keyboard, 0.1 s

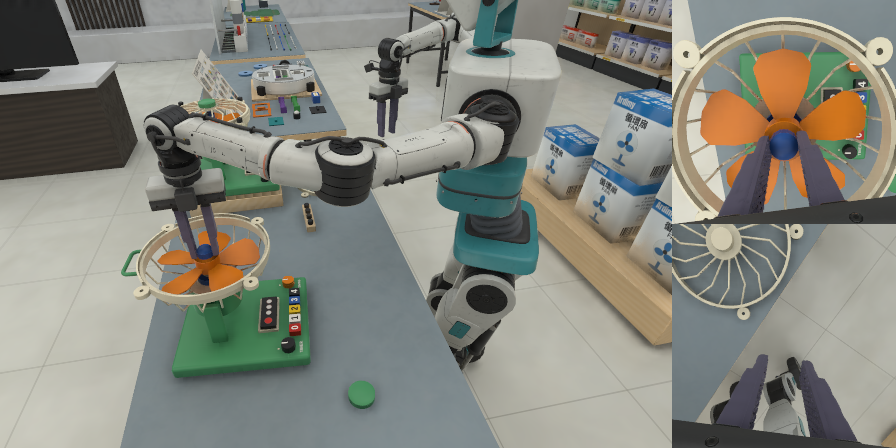R 159 544 1285, 0 100 0, 80 0 60, 38. L -278 508 624, 0 100 0, 97 0 23, 31. Base. Camera 756, -1 59 81, 100 2 0

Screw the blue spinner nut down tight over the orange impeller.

L> e13 x30
